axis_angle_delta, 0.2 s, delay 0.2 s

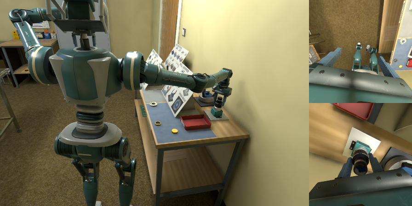R 341 -731 107, 0 -1 -100, 63 78 0, 48. L 383 166 420, 0 0 -100, 0 -100 0, 110. Base. Camera -734 -360 684, 87 5 -50, 8 -100 3

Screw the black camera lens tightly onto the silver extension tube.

right position: -0.1 0.2 0.0; rotation: 0.05 0.03 1.00 6.5; gripper: 5.5
left position: -0.1 0.1 0.0
base: 0.0 0.0 0.0
